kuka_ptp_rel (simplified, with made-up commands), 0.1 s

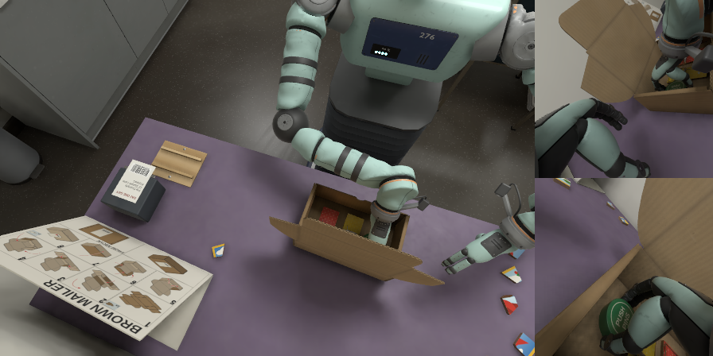R joints 71 11 -64 82 56 -107 113, 528 78 18, 0 0 -100, 100 -4 0, 47, tips 13 9 105, 18 69 105, 3 69 105. L joints 38 58 -15 112 91 -85 28, 524 240 129, 7 -5 -100, -79 60 -8, 59, tips 12 -3 104, 18 -75 105, 4 -75 105. Torso joints 211. Base. Camera 768 -76 850, -36 -19 -91, -34 94 -6

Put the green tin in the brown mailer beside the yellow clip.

R: GRIP(47.3)
R: SET_thumb({thumb_x -1.0, thumb_y -1.1, thumb_z 0.0})
R: SET_index({index_x -0.1, index_y 2.1, index_z 0.0})
R: SET_middle({middle_x 0.0, middle_y 2.1, middle_z 0.1})
